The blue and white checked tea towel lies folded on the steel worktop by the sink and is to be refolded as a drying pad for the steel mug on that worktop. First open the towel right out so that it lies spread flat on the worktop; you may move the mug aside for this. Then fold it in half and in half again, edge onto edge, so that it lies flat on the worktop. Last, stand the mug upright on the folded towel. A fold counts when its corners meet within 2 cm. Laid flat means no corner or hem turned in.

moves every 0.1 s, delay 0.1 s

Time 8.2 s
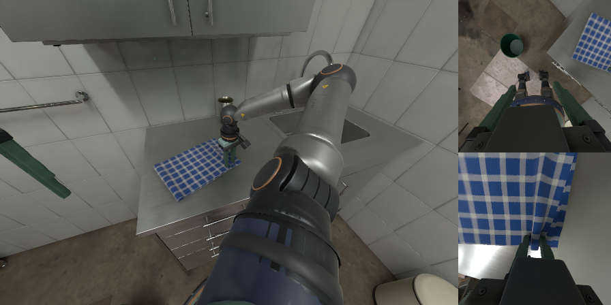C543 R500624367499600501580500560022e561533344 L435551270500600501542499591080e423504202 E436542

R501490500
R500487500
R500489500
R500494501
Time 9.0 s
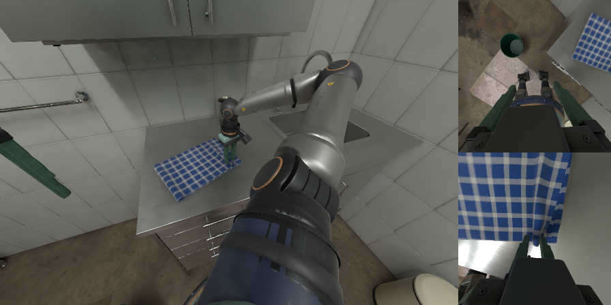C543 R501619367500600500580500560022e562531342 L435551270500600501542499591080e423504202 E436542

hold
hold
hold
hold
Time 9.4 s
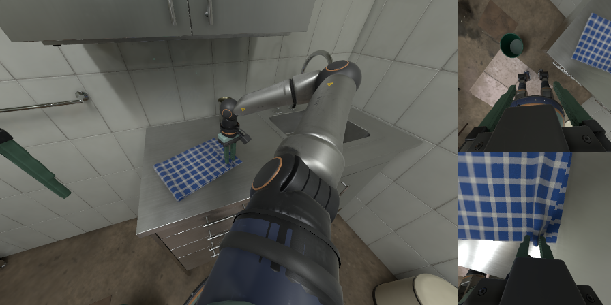C543 R501619367500600501580499560015e562531343 L435551270500600501542499591080e423504202 E436542

hold
hold
hold
hold
R497490499
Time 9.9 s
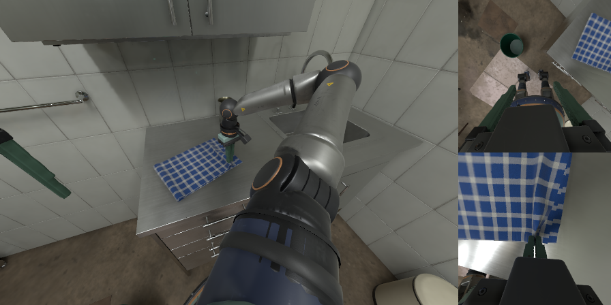C543 R501619367500600500580499560003e562531343 L435551270500600501542499591080e423504202 E436542

R495479498
R494474498
R494473498
R495475499
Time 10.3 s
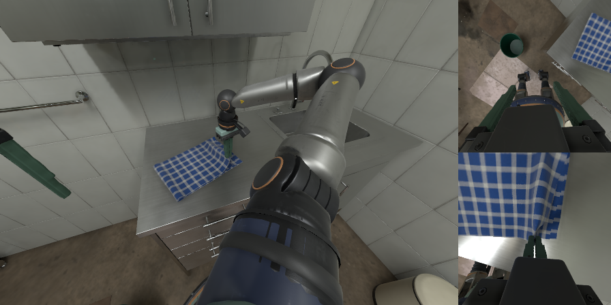C543 R499610366500600501580499560003e562530342 L435551270500600501542499591080e423504202 E436542

R496479499
R498488499
R499496500
hold
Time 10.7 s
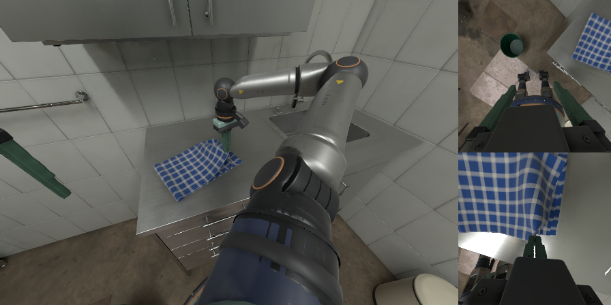C543 R497602366500600500580500560003e563529341 L435551270500600501542499591080e423504202 E436542

hold
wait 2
R490493495499502505500 L490504498501496497500
R479484490498504509500 L479509496502491494500
R470477487497506512500 L470513494503488491500
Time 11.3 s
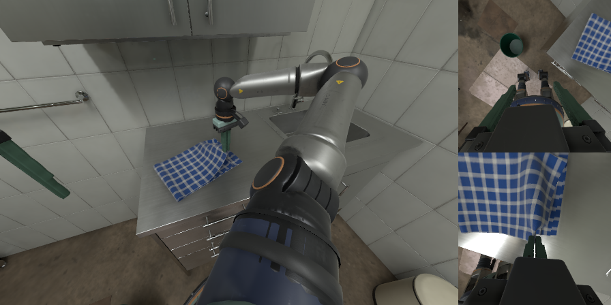C543 R495601365497600500581502559003e563529341 L433551270502600501540498592080e421505200 E436542

R465474484497507514500 L466515493504486490500
R465473483497507515500 L465515493504486490500
R464471483496508516500 L464514491504485490500
R466470482495507515500 L466512490504486490500
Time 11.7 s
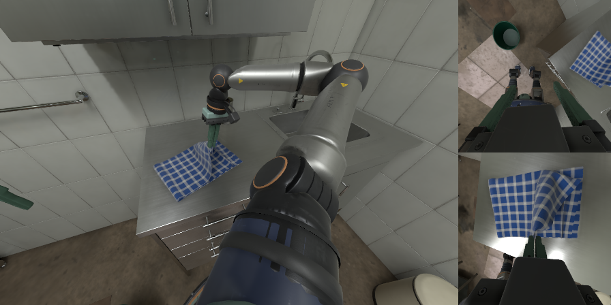C543 R481590358477597497584521550003e564530341 L419558267515599508520489597080e413513193 E436542

R468468482494506515500 L467510489504487490500e489514480
R470466481490505514500 L469508488503487490500
R470463479486503514500 L470507487503488489500
R471462479485502513500 L471506486503489489500
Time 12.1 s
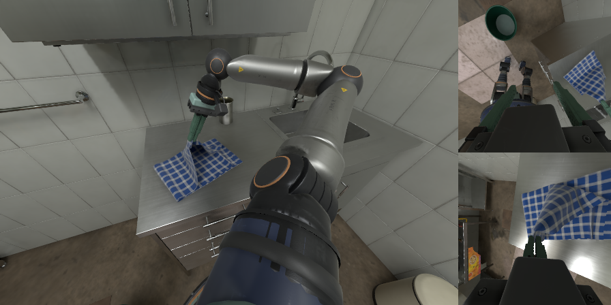C543 R467576350456589490581544539003e563534343 L405563262527594518497482598080e407520184 E436542

R472461479486502513500 L472504485503489490500
R474460478486502513500 L473504484502489490500
R474460478486502513500 L473504484502489489500
R474460478485502513500 L474504485502489489500
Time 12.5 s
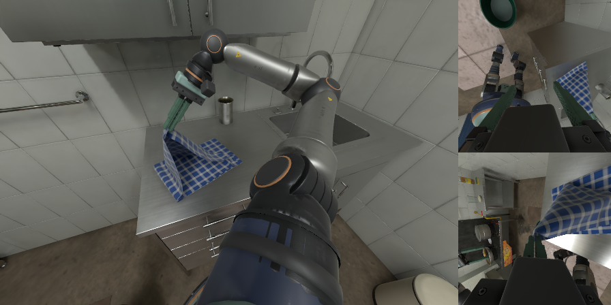C543 R455559340439575474571566524003e557542348 L392565255539588528477480595080e404527178 E436542

R474460478485502513500 L475504485502489490500
R475458477487502513500 L478503486503490491500
R476458476489502512500 L482504489502491492494
R477459476492502510500 L487503491501494494500
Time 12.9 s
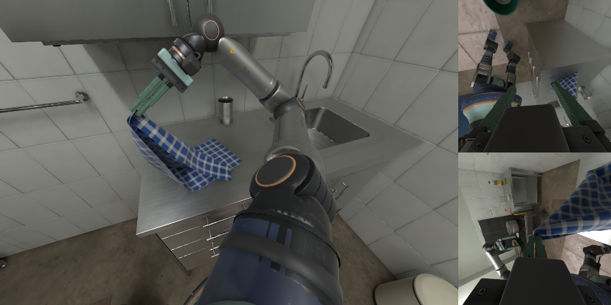C543 R444541330426555462557582506003e541556354 L381567248546580539458481589080e403533175 E436542

R478459476495501509500 L491502494501497497489
R479458475496501508500 L493502496501498498500
R480457475496501507500 L493503495500498498495
R481458475496501507500 L494502495500498498500e500498502
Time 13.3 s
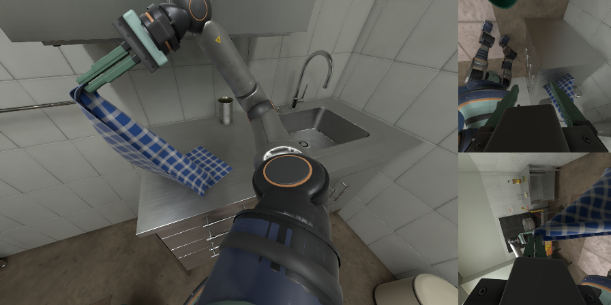C543 R435523319419541458546589497003e522557356 L377568245549576543451482585069e402535175 E436542

R481458474496501508500 L494502496500498499495
R481457474497502508500 L494502497500498499500
R481458475497502507500 L495503496500498498495
R481458475496501507500 L495502496501497498500
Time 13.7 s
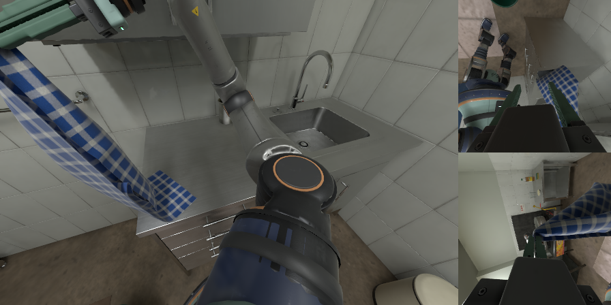C543 R426504308414530458537592491003e505548354 L374569243549575545448484584059e402535176 E436542

R481458474496501508500 L495502496501497498495
R482457474496501508500 L496502496500498498500
R482457475496501508500 L496502497500498498495
R481459475497501507500 L496502497500498498500
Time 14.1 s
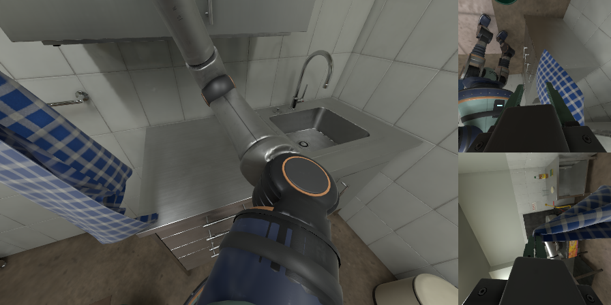C543 R418485297411519458527595485002e492537348 L372570241550573547444485582049e402537176 E436542

R481459475497501507500 L496503496501498498495
R482458474496501508500 L496503497501498498500
R482457474496502508500 L495502497500498498495
R481458475496502507500 L496502497500498498500
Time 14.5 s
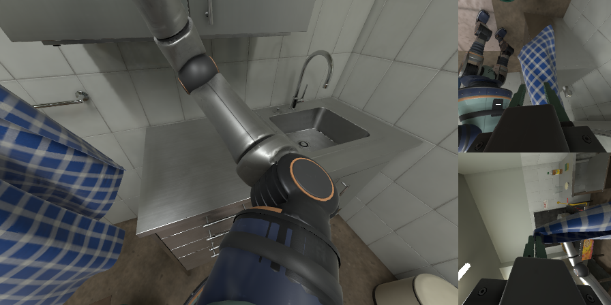C543 R410467285409508458518596480002e483525339 L370571240550571550441486580039e402538176 E436542

R483461477496501507500 L496502496500498498500
R486469481497501506500 L497502497500498499500
R490477487498501505500 L498502499500499499497
R494483491 L498501499
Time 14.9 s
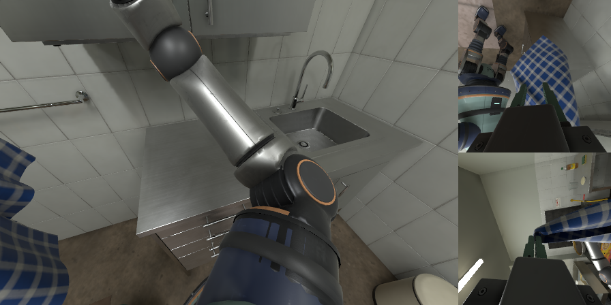C542 R402451275408498460509596475002e477515327 L368572238551569551439487578034e402539177 E436542

R495489494499500502500
R497494496 L500500500500499500500
L500500500
hold
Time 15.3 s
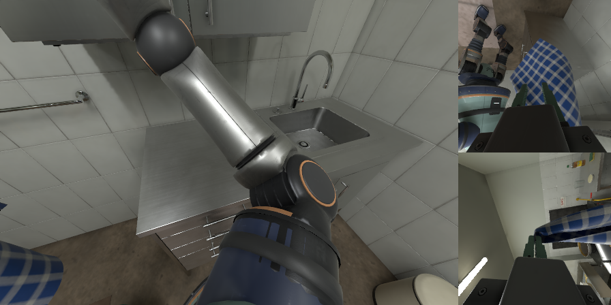C543 R400446272408494460506596473002e476512323 L368572238551569552438488577031e401540177 E436542

hold
hold
E501500
E514497
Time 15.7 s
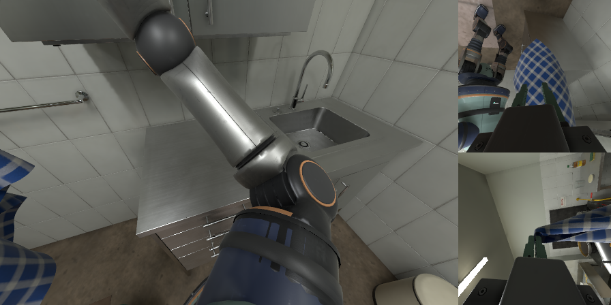C543 R400446272408494460506596473002e476512323 L368572238551569552438488577031e401540177 E436542

E541490
E574482
E606474
E629469
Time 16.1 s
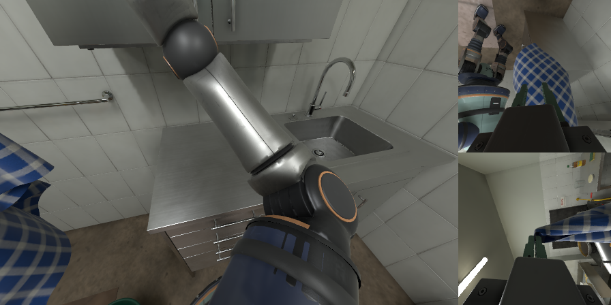C541 R407446286404494474502596473002e489512325 L370573256557569544449488585031e395540191 E444540

E639467
E635468
E617472
E589479
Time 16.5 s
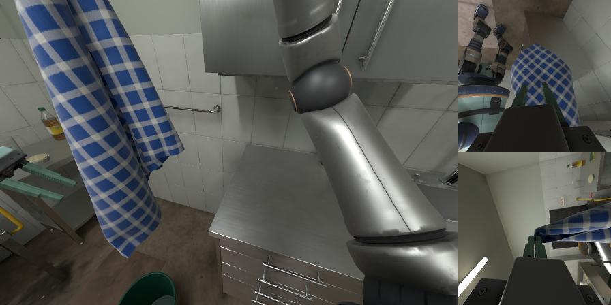C533 R453449327405494531487596476002e543515315 L406576322572569506504488599031e391543254 E477532

E553487
hold
hold
hold
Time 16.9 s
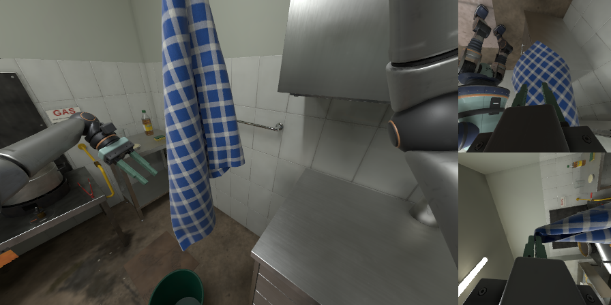C528 R485451337419494558480596481002e568517298 L439577346571569483534488593031e404545286 E495528

hold
hold
hold
hold
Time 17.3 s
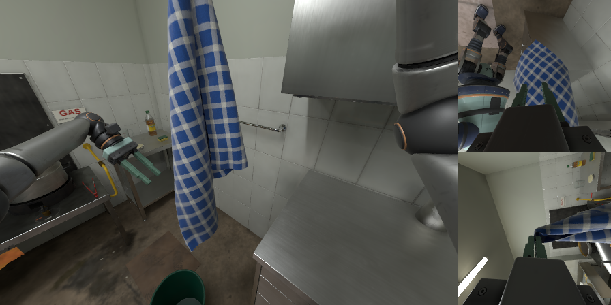C528 R486451337419494559480596482002e568517297 L440577347570569483535488593031e405545287 E495528

hold
hold
hold
hold
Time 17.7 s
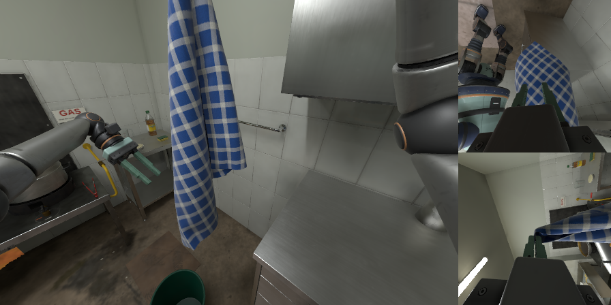C528 R486451337419494559480596482002e568517297 L440577347570569483535488593031e405545287 E495528

hold
hold
hold
hold
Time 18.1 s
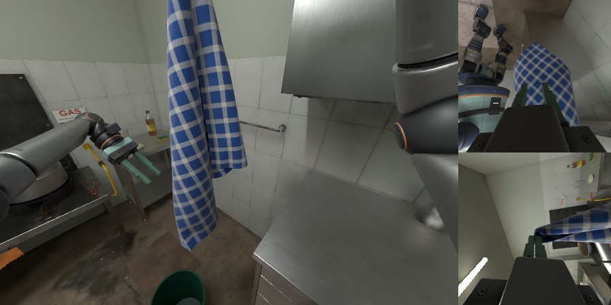C528 R486451337419494559480596482002e568517297 L440577347570569483535488593031e405545287 E495528

hold
hold
hold
hold
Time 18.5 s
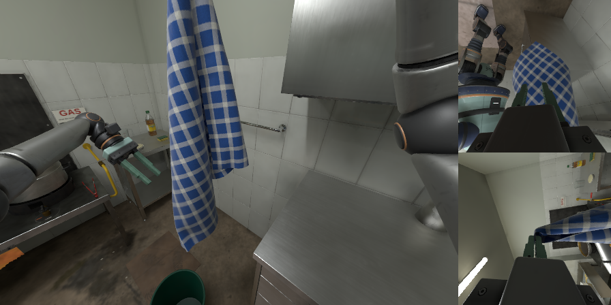C528 R486451337419494559480596482002e568517297 L440577347570569483535488593031e405545287 E495528

hold
hold
hold
hold
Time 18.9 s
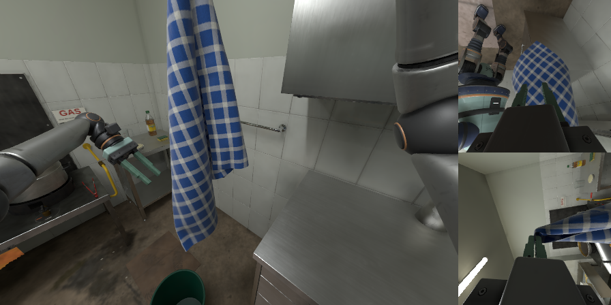C528 R486451337419494559480596482002e568517297 L440577347570569483535488593031e405545287 E495528

hold
hold
hold
hold
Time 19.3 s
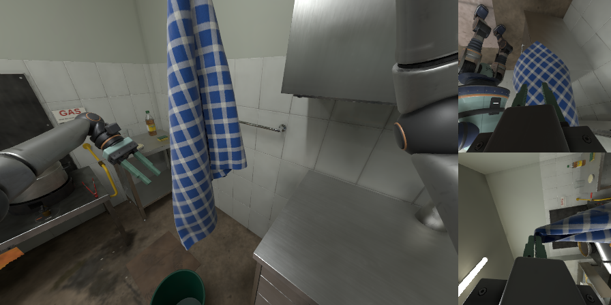C528 R486451337419494559480596482002e568517297 L440577347570569483535488593031e405545287 E495528

hold
hold
hold
hold
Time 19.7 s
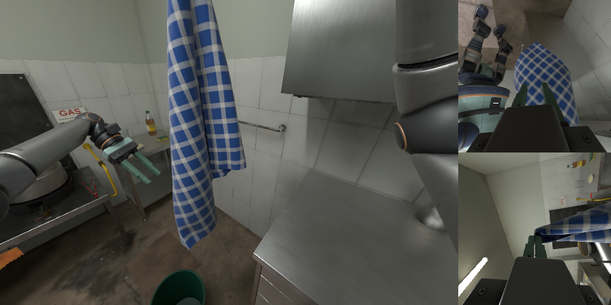C528 R486451337419494559480596482002e568517297 L440577347570569483535488593031e405545287 E495528

hold
hold
hold
hold
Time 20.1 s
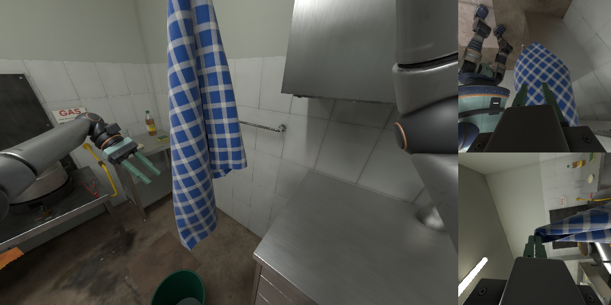C528 R486451337419494559480596482002e568517297 L440577347570569483535488593031e405545287 E495528

hold
hold
hold
hold
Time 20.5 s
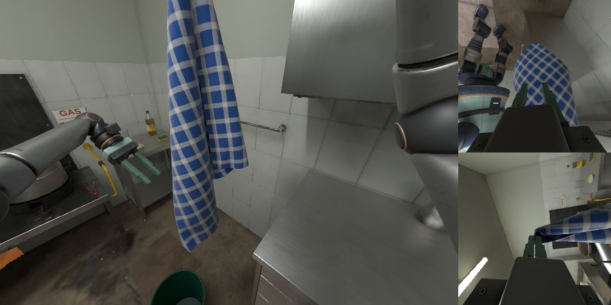C528 R486451337419494559480596482002e568517297 L440577347570569483535488593031e405545287 E495528

L498508499501494499500
L496518498503488498503
R499500499 L493526496504482498500
L493531495504477498500
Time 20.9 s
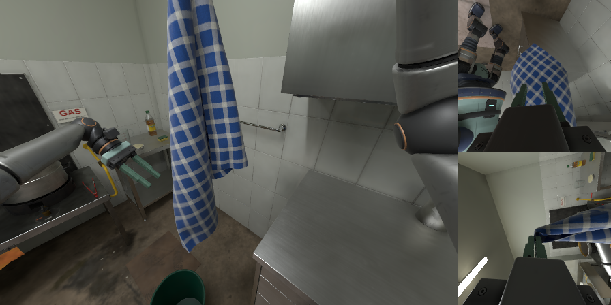C528 R486451337419494559480596482002e568517297 L440581346572568490527485595034e397547281 E495528

L493534495504474497500e459512453
L493535495505474496504
L494535495505474496500
L495535495505474497500
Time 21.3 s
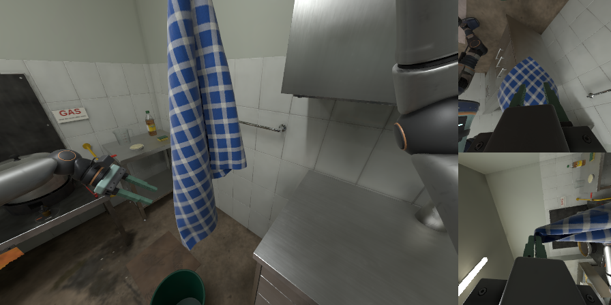C528 R486451337419494559480596482002e568517297 L437596344573565522490479597038e379553261 E495528

L499533495505474498500
L502532496505474497500
L507528497507477493500
L510526497509480488503
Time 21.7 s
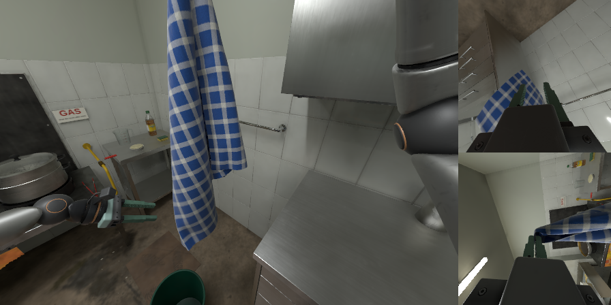C528 R486451337419494559480596482002e568517297 L436611342560560553453473584038e373557247 E495528

L514525497511483484500
L516521498513486482500
L520521498514486481500e508526517
L522517499514486482500
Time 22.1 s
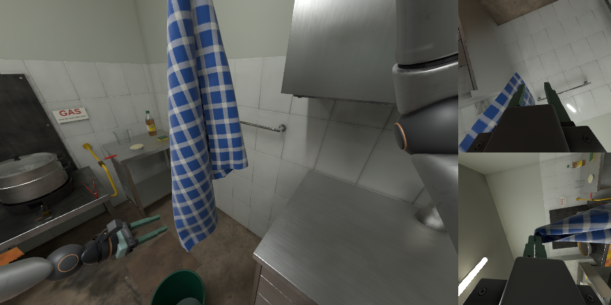C528 R486451337419494559480596482002e568517297 L442622340554537576427475564041e373564246 E495528

L523517499514486482500
L524518498514486481500
L523516499514486482500
L521515498513487484500
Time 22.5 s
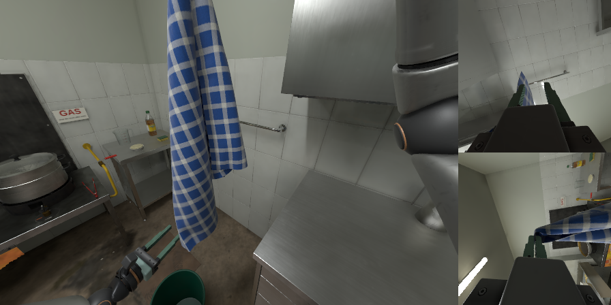C528 R486451337419494559480596482002e569517297 L452630339543505590411486543041e381580257 E495528

L516511498509490488500
L510507499506493492500
L504503500
L501501500501499499500e504502504
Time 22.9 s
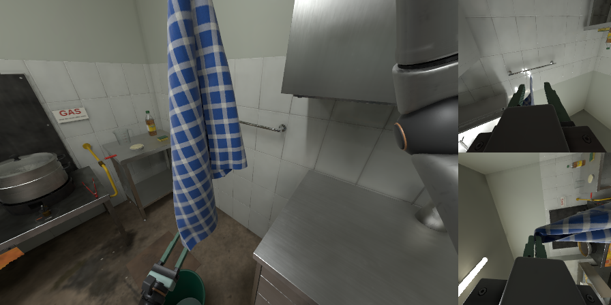C528 R486451337419494559480596482002e568517297 L460635338528484595404498528041e394597262 E495528

hold
hold
hold
hold
